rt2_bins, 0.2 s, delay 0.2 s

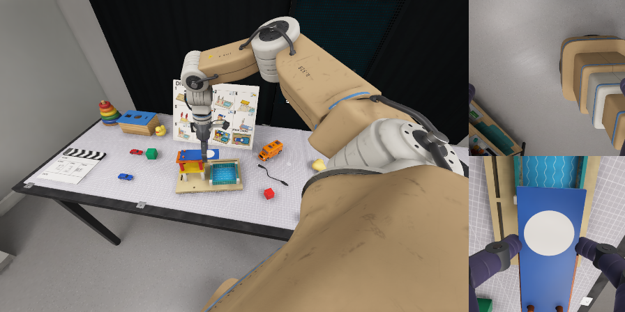R 469 -365 903, 3 3 -100, -70 71 1, 45, tips 0 -30 145, 0 32 146. L 405 356 1135, 0 0 -100, 0 -100 0, 126, tips 0 75 146, 0 -74 147. Base. Head -50 45. Camera 74 -63 1375, 45 -54 -71, -77 -64 0

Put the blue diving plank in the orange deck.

0 128 128 128 128 128 128 149 128 122 129 128 136 129 128 128 128 128 128 128 0 128 128 128 128 128 128 128 128 128 128 128
